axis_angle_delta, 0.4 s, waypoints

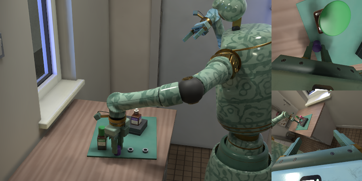R 411 -225 285, 37 78 -51, 71 -59 -39, 110. L 412 591 35, 1 0 -100, -8 -100 0, 28. Base. Camera -186 1610 849, 41 -81 -43, -89 -46 1

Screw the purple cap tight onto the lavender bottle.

right position: 0.0 0.0 0.0
left position: 0.2 -2.2 4.4; rotation: 0.00 0.00 1.00 23.7; gripper: 0.0
base: 0.0 0.0 0.0
